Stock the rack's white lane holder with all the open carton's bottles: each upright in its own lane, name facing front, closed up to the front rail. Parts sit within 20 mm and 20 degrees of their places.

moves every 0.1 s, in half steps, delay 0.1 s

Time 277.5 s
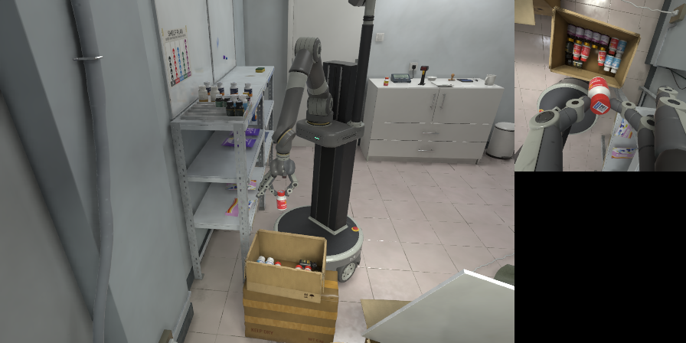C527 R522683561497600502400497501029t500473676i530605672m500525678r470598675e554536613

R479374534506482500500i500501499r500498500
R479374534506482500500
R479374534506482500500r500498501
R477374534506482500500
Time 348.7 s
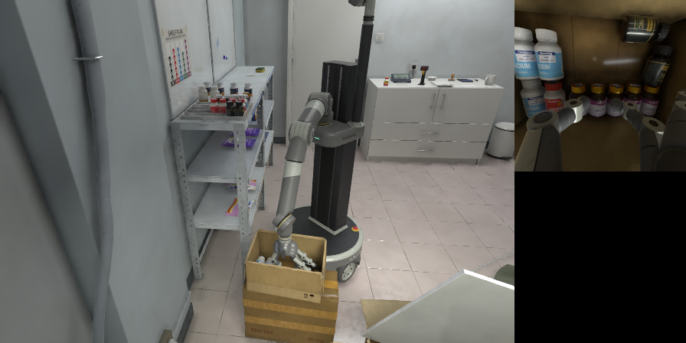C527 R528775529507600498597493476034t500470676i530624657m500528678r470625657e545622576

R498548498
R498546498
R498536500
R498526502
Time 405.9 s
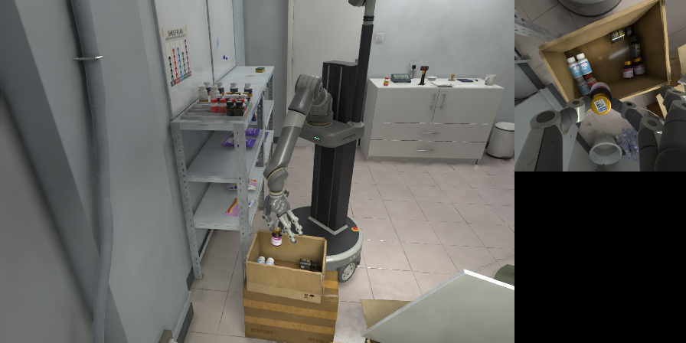C527 R516718535502600498576497435029t500474676i530606670m500526678r470606671e552570584

R486426527500570494500i500493504
R486426525501570492500
R484426525503570490500i500496502r500496502
R484424527503570490500
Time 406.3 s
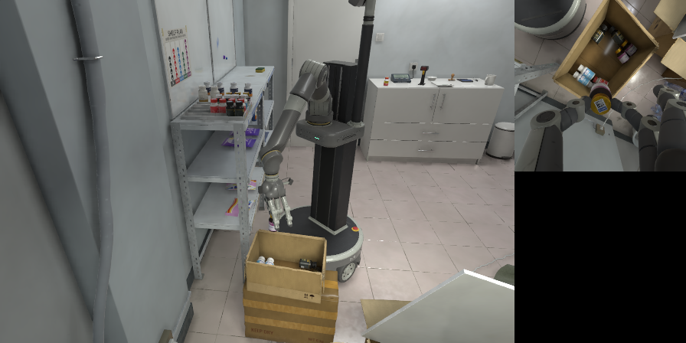C527 R513701541505600494531493405029t500474676i530598675m500526678r470598675e557558589

R486424527503570490500
R486424527503570490500
R486424527505570490500e528468522
R486420527505570490500e530468522
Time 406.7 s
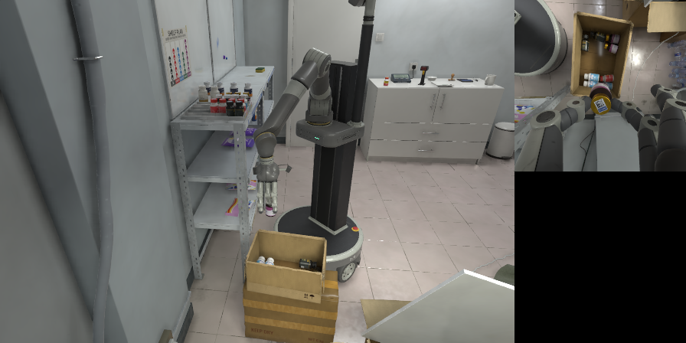C527 R509684546509599492476494403029t500474676i530595676m500526678r470595676e561549596

R483410531507568493500e532464529
R479396536506568494500e535458537
R481384541506566498500e541454545
R483380543508562501500e542456550
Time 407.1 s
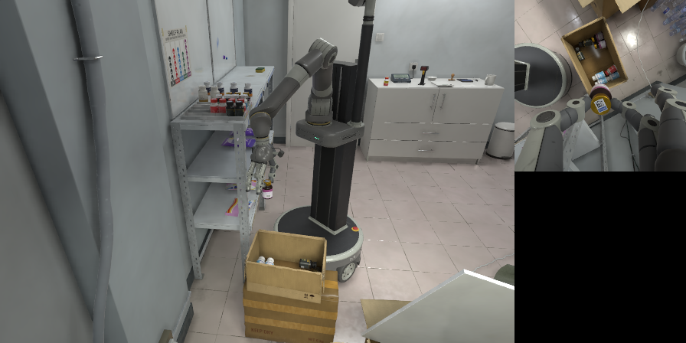C527 R506664553509599490430499429029t500474676i530595676m500526678r470595676e569540603

R480378545508558503500e540460551
R478376544506558502500e538464551
R479376542506558504500
R481376543506558504500
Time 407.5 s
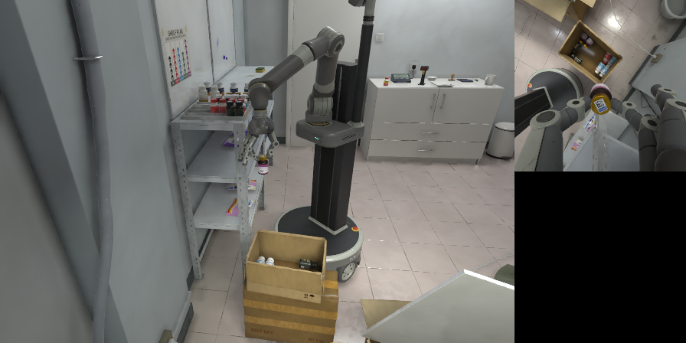C527 R501637563503599490405500469029t500474676i530595676m500526678r470595676e578530615

R478378546504558502500
R474382554502556502500e517480541
R471388564502554500500e513484537
R468394572500552498500e505484537
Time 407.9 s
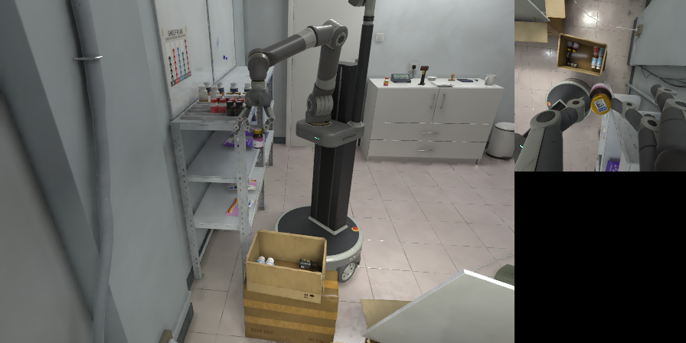C527 R496611574497600491401498513029t500474676i530595676m500526678r470595676e584524627

R464400579498550498500
R461404587498550498500
R458410593498550496500
R456418595498548496500
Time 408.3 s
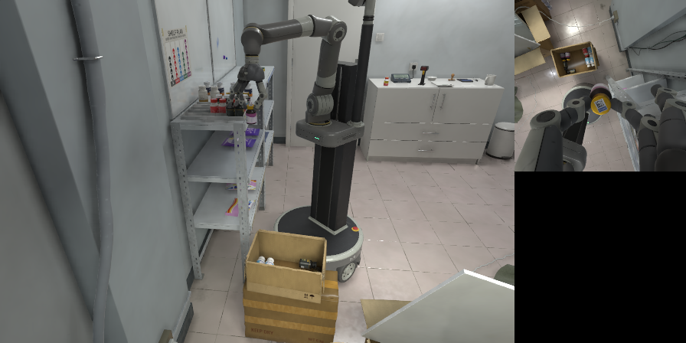C527 R489589591494599491414500551029t500474676i530595676m500526678r470595676e584520636

R452430602498548496500
R449440608496546496500
R449454610496544498500
R447468608498542498500e459494531
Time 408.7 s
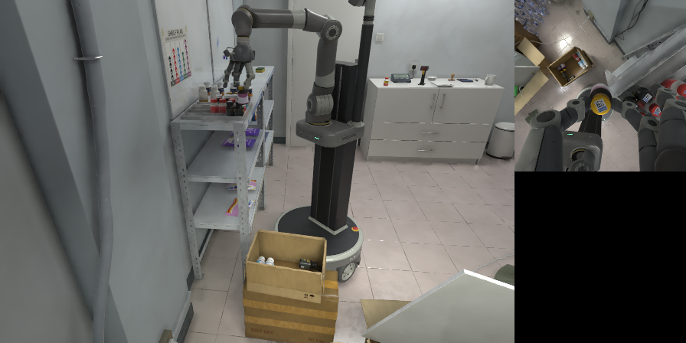C527 R479573613494599489439505579029t500474676i530595676m500526678r470595676e579519640

R452482597498538496500e457496533
R457490587496532498500e461502511
R460494579498528498500
R460496575498528498500
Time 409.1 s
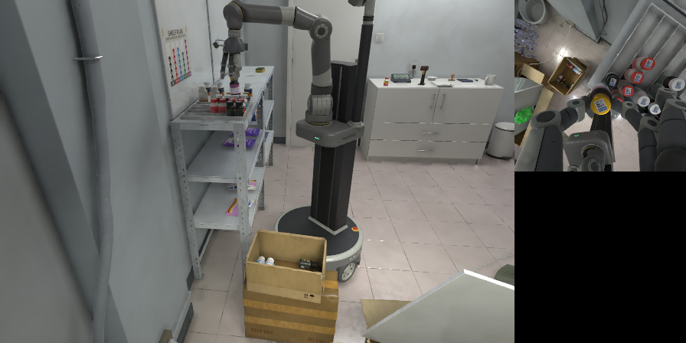C527 R468568635493599488465509593029t500474676i530595676m500526678r470595676e570519644

R460498579496528498500
R459498583496528500500
R459498583498530500500
R459500581498530498500
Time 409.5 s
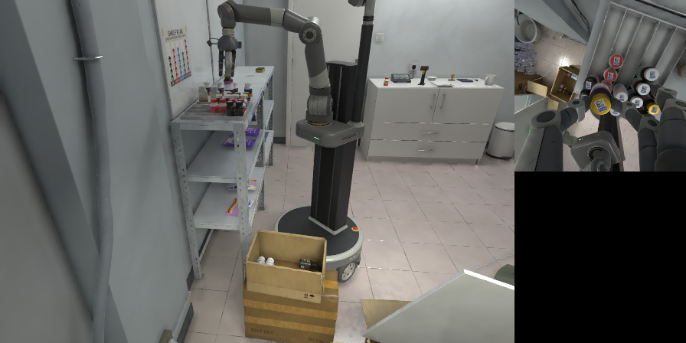C527 R460568652493599487485512598029t500474676i530595676m500526678r470595676e559521642

R457500585496530498500
R457502591496532498500
R458506597496534498500
R456510599496534498500
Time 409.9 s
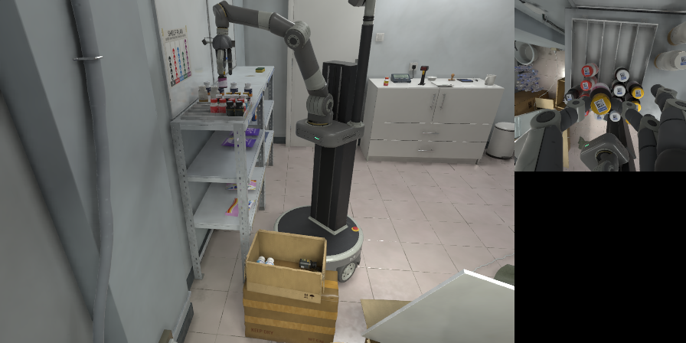C527 R450568671492599486509514599029t500474676i530595676m500526678r470595676e543526643

R456514603496536498500
R462518595496534498500
R472518572496528498500
R483512543498518500500e467522517
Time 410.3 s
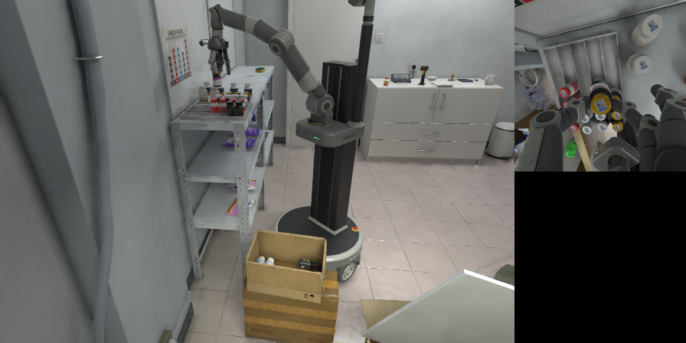C527 R442570690492599485532517593029t500474676i530595676m500526678r470595676e526534652

R493504515
R500500502
hold
hold
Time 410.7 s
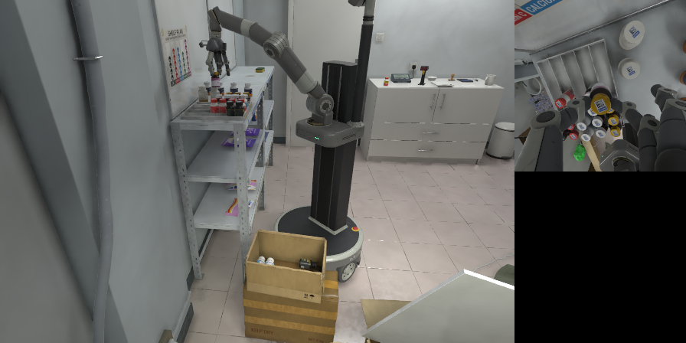C527 R439573698491598485542518589029t500474676i530595676m500526678r470595676e521537655

hold
hold
hold
hold
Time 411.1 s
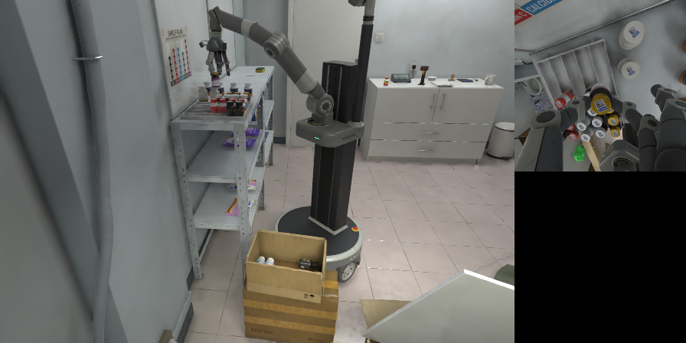C527 R439573698491598485542518589029t500474676i530595676m500526678r470595676e522537655

hold
hold
R502524500
R502550500500500502500
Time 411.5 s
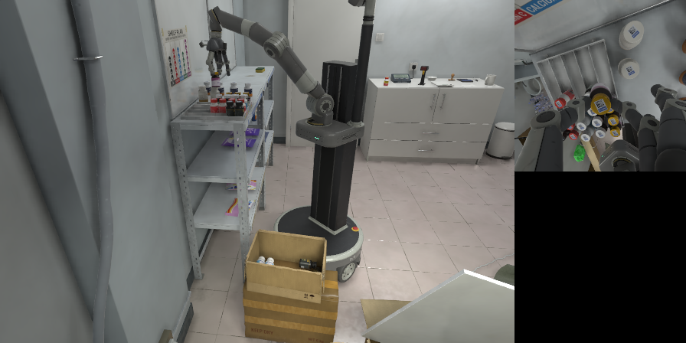C527 R439573698491598485542518589029t500474676i530595676m500526678r470595676e522537655

R500564498
R500564498
R500558500
R500550500
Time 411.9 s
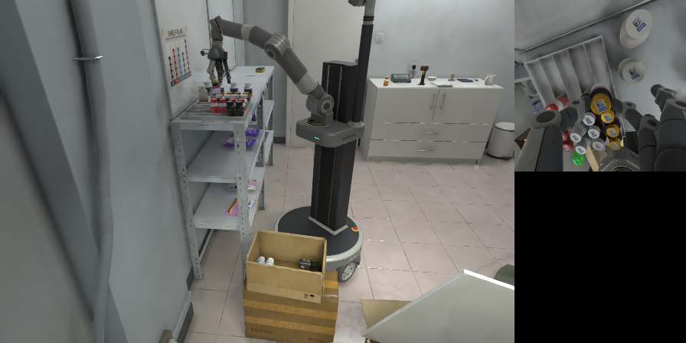C527 R439585698490598484542519589029t500474676i530595676m500526678r470595676e522538649

R502536500
R502524502
R501514508
R501512510
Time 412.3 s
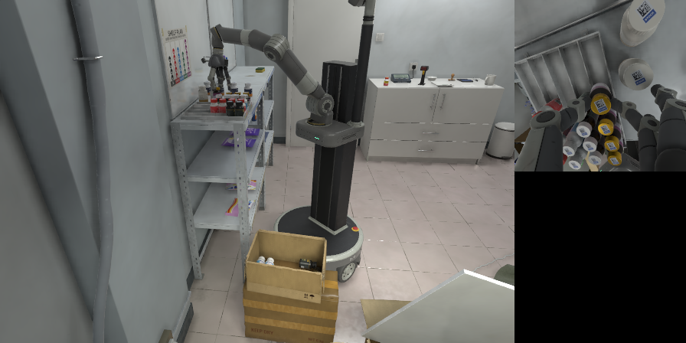C527 R439594698490598485542518589029t500474676i530595676m500526678r470595676e521539646

R502514504506500498500e495510482
R503516492514500499500
R500516478522500498500
R500514474526500496500
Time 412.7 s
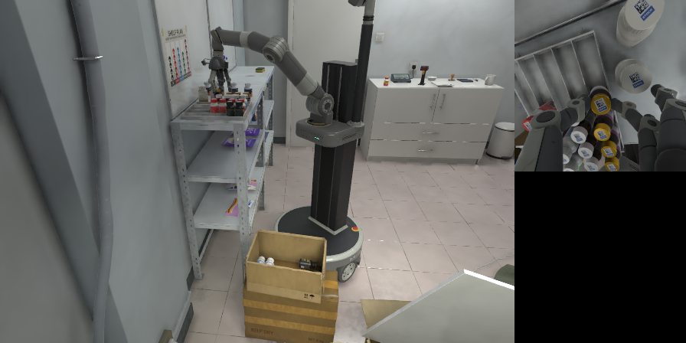C527 R439597699490599489542514590029t500474676i530595676m500526678r470595676e520541642

R500510480520500498500
R501506488510500499500
R500502496504500498500
R500500500
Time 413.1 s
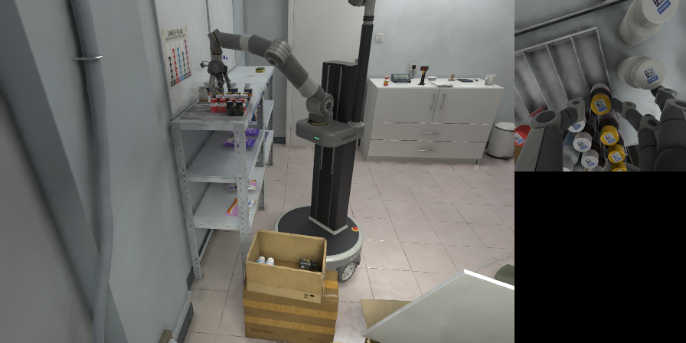C527 R439600694492600503542501591029t500474676i530595676m500526678r470595676e522543632

hold
hold
hold
hold
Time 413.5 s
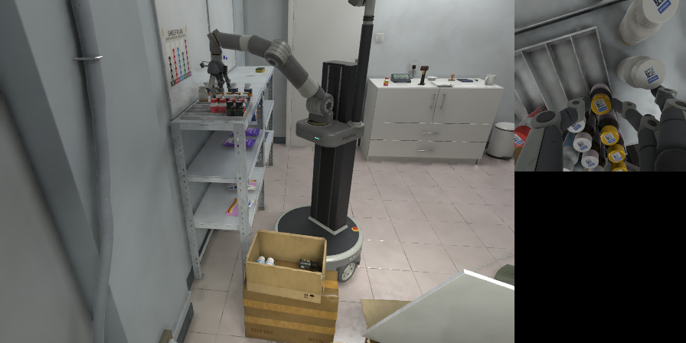C527 R439600694493600504542500591029t500474676i530595676m500526678r470595676e522543632

hold
Rt500506498m500490497
Rt500502499m500497499
Rt500499500m500501500
Rt500498500m500502500
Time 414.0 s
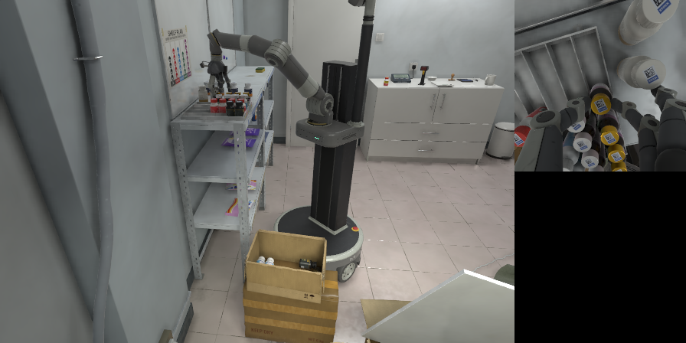C527 R439600694493600504542500591030t500473676i530595676m500526678r470595676e522543632

Rt500497500m500503500
Rt500496500m500504500
Rt500496500i500502499m500503500r500502499
Ri500515492m500501500r500516492
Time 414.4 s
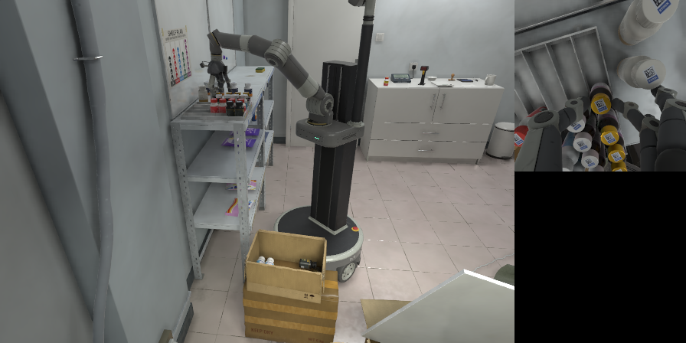C527 R439600694493600504542500591037t500470676i530595676m500531678r470595676e522543632

R500500500500502500500i500520489r500519489
R500500500498510500500i500520488r500518489
R500500500496518498500t500499500i500516489r500512491
R500500502496524498500t500499500i500510492r500512491
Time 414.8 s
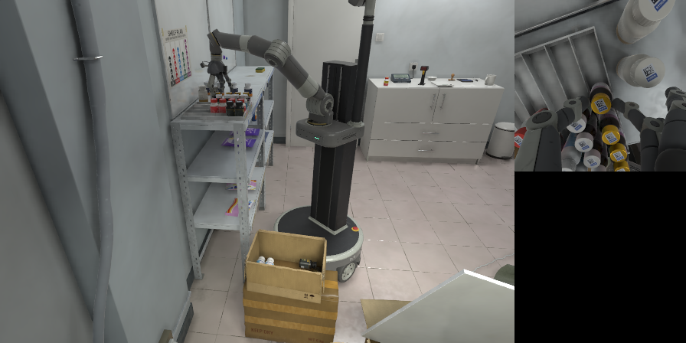C527 R439600694493600503547500588040t500468676i530615665m500531678r470614666e522544632

R500500502496530496500t500498500i500506494m500501500
R502498502496532496500r500506495
R502500502498534496500i500505496
R500500500498534496500i500505496
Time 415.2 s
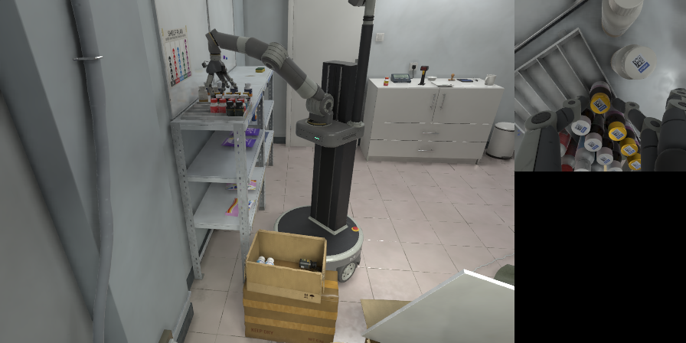C527 R439600695496600502566501575042t500466676i530619662m500532678r470624658e518547632

R500500500496530496500
R500500502496524496500i500503497
R500498502498518498500
R500500500500510498500
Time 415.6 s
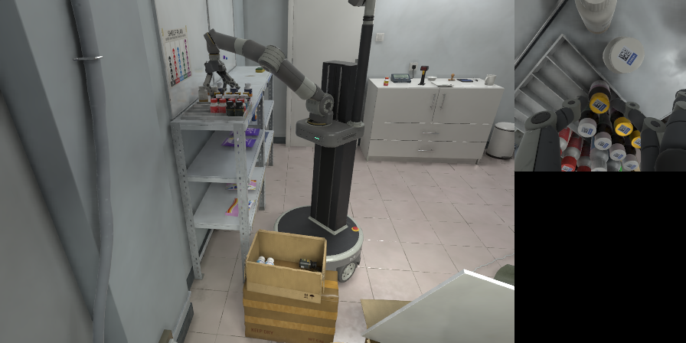C527 R439600695500600501581500559043t500466676i530624658m500532678r470624657e515550633

hold
hold
hold
Rt500505500m500495500
Rt500506500
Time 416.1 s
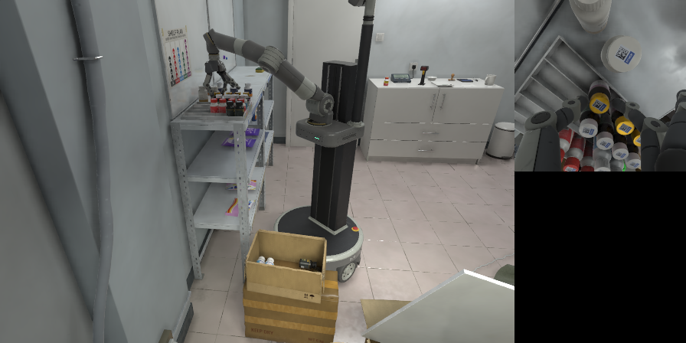C527 R439600695500600501582499557043t500466676i530625657m500532678r470624657e514550633

Rm500495500
Rt500506500m500495500
Rt500506500m500495500
Rt500502499m500498499
Rt500503499i500496503m500495498r500498502
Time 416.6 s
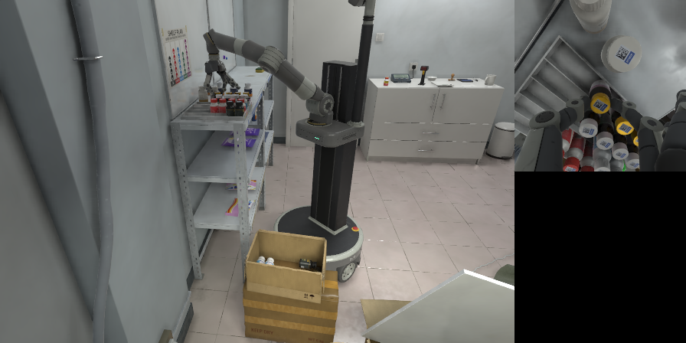C527 R439600695500600501582499557031t500472677i530625657m500527679r470624657e514550633

Ri500493506r500496504
R504498500t500504499i500492506m500493499r500495505
R514496497500494500500i500493505m500494499r500495504
R524494496500486500500i500493505
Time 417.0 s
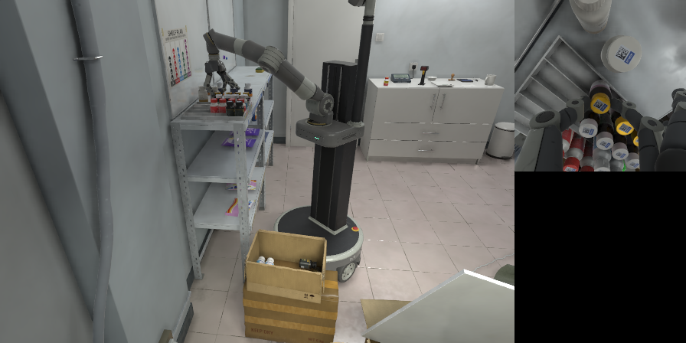C527 R440600695500600501582499557031t500472676i530619662m500526678r470621660e514550633

R528498496500486500500
R524504498500488500500
Ri500498502r500502498
hold
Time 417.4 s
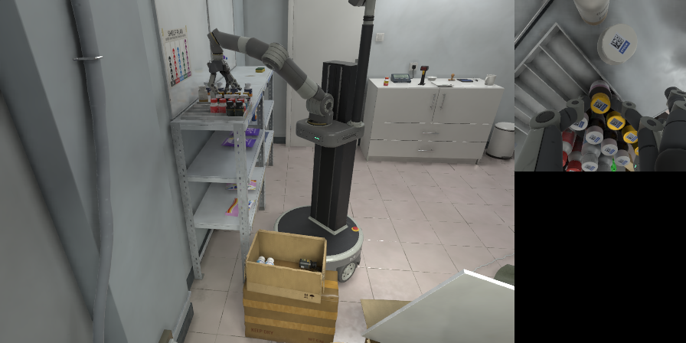C527 R445600694500600501576500565030t500472676i530612666m500526678r470614666e519547631

R500500500
hold
Rt500503499m500496499r500504497
Rt500501500m500498500r500502499
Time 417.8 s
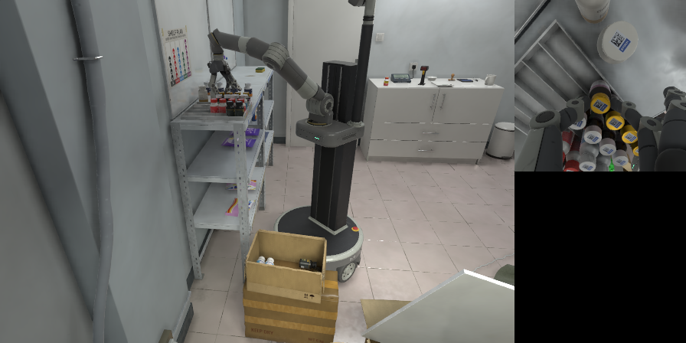C527 R445600694500600501576499565030t500472676i530611668m500526678r470611668e519547630

Rt500499500m500501500r500501500
Rt500498500m500502500
Rt500496500m500504500
Rt500495500m500504500
Ri500501499r500502499
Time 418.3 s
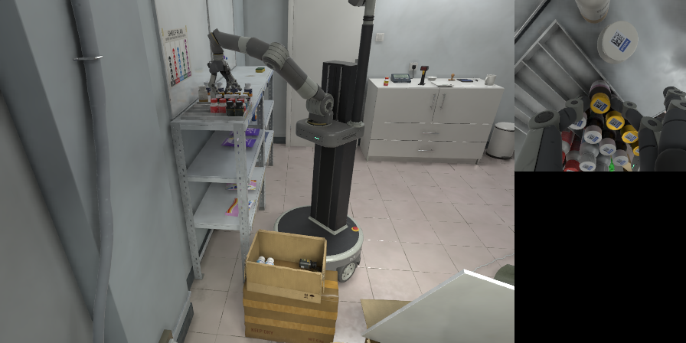C527 R445600694500600501576499565035t500470676i530611668m500528679r470611668e519547630

Rt500498500i500507495r500507494
R500496500i500510492r500507494
R500472500t500500499i500510492m500500499r500510492e501496508
R502446496500498500500i500507494r500508493e509484517
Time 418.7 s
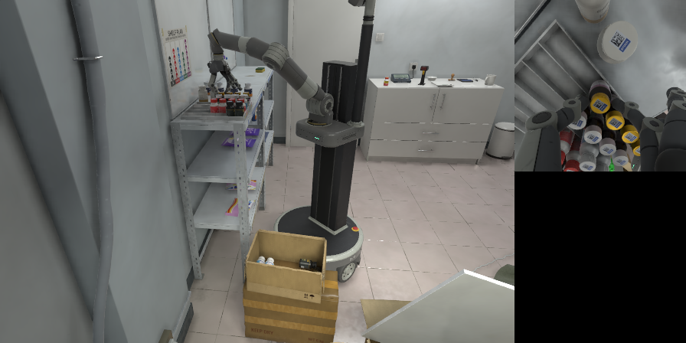C527 R445600694500600501576499565041t500467677i530616664m500531679r470615665e519546631

R508434481500486500500i500505496r500506495e525472512
R515440457500472502500
R526464424500454502500
R536488399502438500500
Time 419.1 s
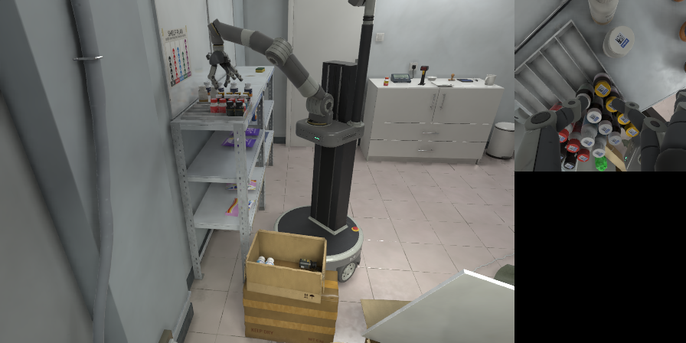C527 R447587690499600501568500573041t500467676i530624657m500531678r470624658e525541632

R541498391502432500500
R541500391502432502500
R540502395502434500500e586476473
R542502395502436500500e578484478
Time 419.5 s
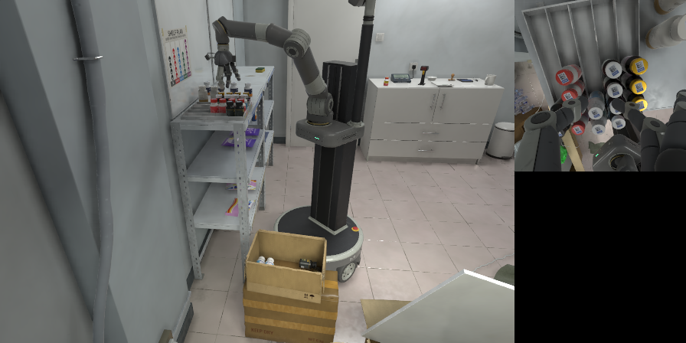C527 R455585667497600502526499597041t500467676i530625657m500531678r470624657e546532625

R540502395502436500500e579480490
R542500395502432500500e578478504
R544500395502432500500
R545502389504432500500
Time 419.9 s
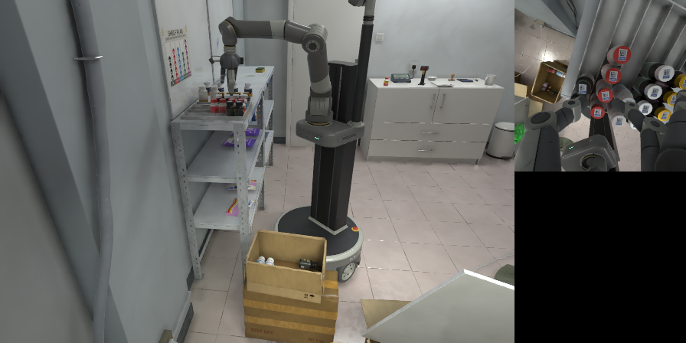C527 R464586644495600502475497597041t500467676i530625657m500531678r470624657e564528622

R545502387504430500500
R543504387504428500500
R543506389504430500500
R541510387504430498500
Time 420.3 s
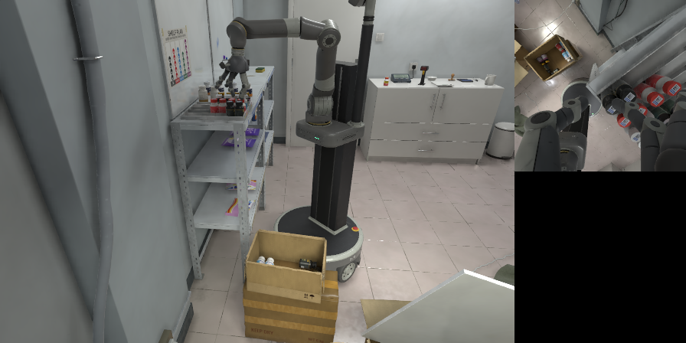C527 R474586619492600502429493570041t500467676i530625657m500531678r470624657e578524626

R541520389506430500500
R536534397506430500500
R536548403506430500500
R531560408504430500500e505506484
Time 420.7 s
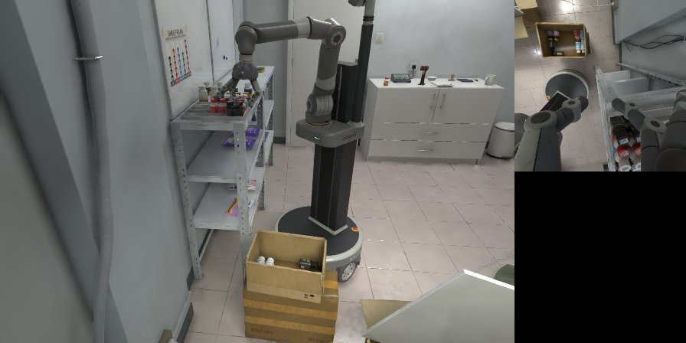C527 R483591595491600503403491522041t500467676i530625657m500531678r470624657e582523628

R531574414504430500500
R528584422506430500500
R523592436506430502500
R518602449506430502500
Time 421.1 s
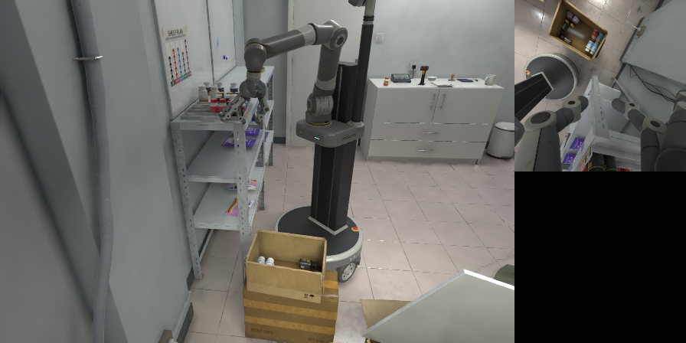C527 R490607576490599503406491468041t500467676i530625657m500531678r470624657e582526623

R515610459506430500500
R513614465508430501500e489520465
R513616469508430501500e487524459
R513616469508430501500e483526461
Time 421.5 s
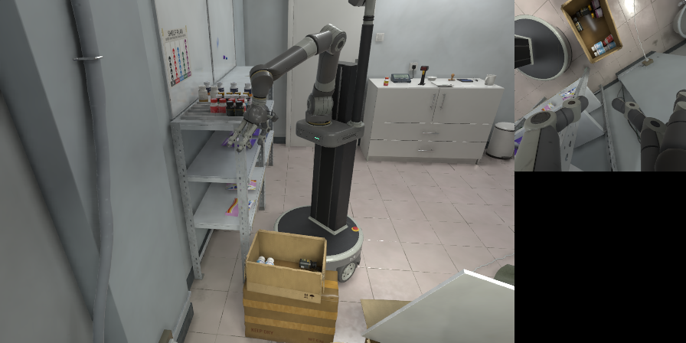C527 R494627567488599503431494428041t500467676i530625657m500531678r470624657e580529616

R511616469508430501500e477530460
R511618469508430501500e475534458
R513620467508432501500e474540454
R513622467508432501500e470546451
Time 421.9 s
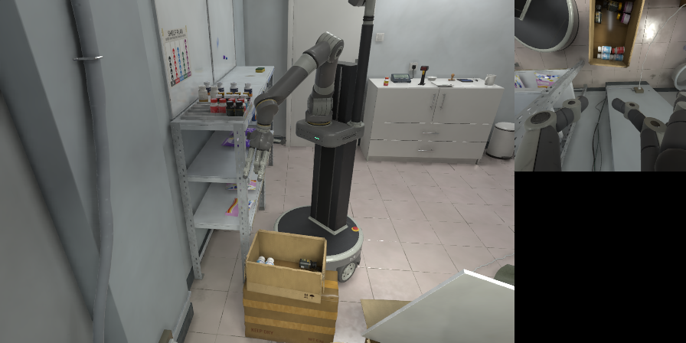C527 R497652559487599504479501402041t500467676i530625657m500531678r470624657e575537606

R513624467508432501500
R513626467508434501500
R513628467510434501500
R515628465510434501500
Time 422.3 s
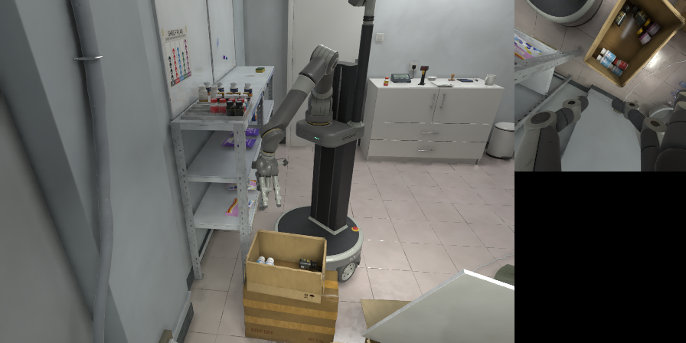C527 R501683550484599505537510408041t500467676i530625657m500531678r470624657e568549594

R515628465510436501500e470580449
R513626467510436499500e472588452
R515628467510436499500
R513628469510438501500
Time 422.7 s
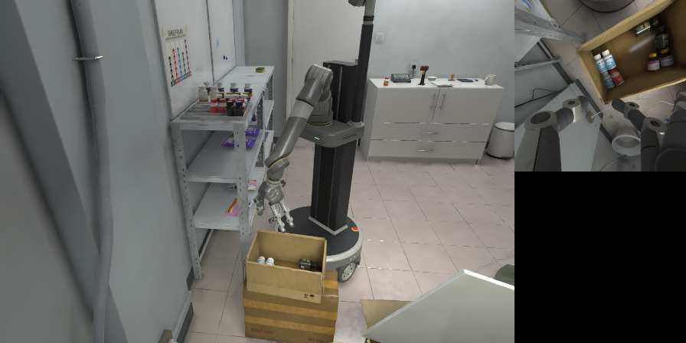C527 R505711542483598506577517438041t500467676i530625657m500531678r470624657e561567583

R510622475508448501500
R505614482504464500500
R501606492502480500500
R498598500500492500500
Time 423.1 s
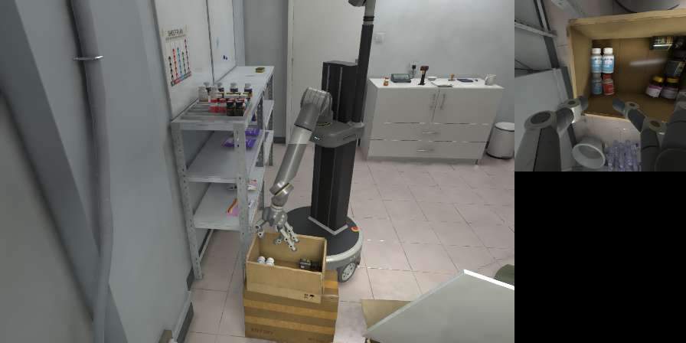C527 R507734536481598506594520471041t500467676i530625657m500531678r470624657e557588575

R498594502
R496590502e496580494
R496590504
R496590504
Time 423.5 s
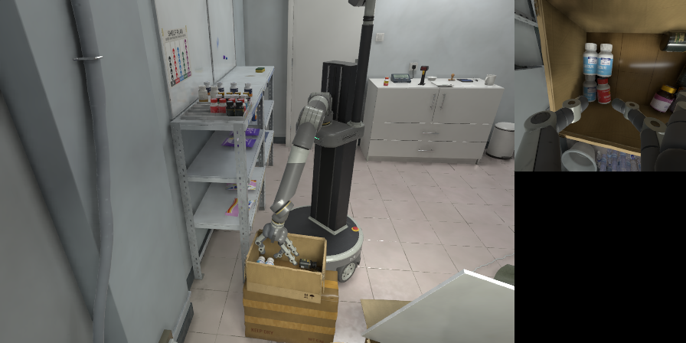C527 R508758535481598506595520478041t500467676i530625657m500531678r470624657e555607573

R490580505
R481564509
R481542507
R490518505
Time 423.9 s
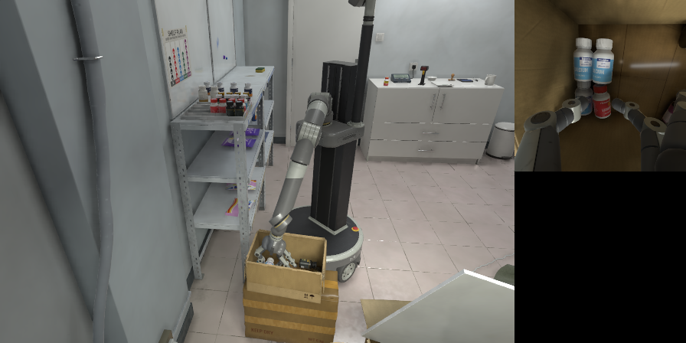C527 R506775536481598506595520477041t500467676i530625657m500531678r470624657e552624574

R496502502
hold
hold
hold
hold
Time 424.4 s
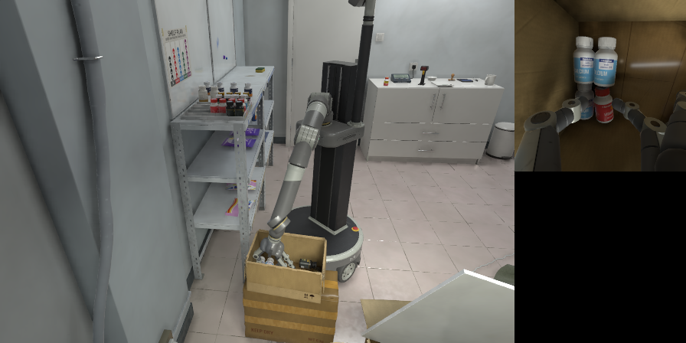C527 R505777536480598505595520477041t500467676i530625657m500531678r470624657e551627575

hold
R500520500
R500540500
R502548500
R502540498
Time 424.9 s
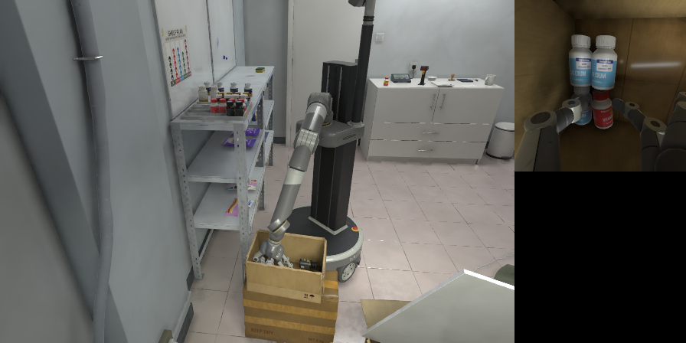C527 R505783536481598506595520477041t500467676i530625657m500531678r470624657e551631576

R504530500
R506520500
R506516498
R506518498
